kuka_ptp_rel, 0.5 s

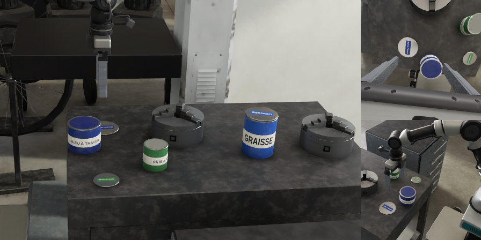R joints -19 28 4 88 -2 65 23, 511 193 187, 0 0 -100, 0 -100 0, 128. Torso joints 245. Camera 417 -1531 900, 18 88 -43, 98 -17 6

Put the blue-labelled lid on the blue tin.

PTP_REL {A1 -4.27, A2 10.21, A3 0.20, A4 -2.30, A5 -1.02, A6 -7.88, A7 4.87}
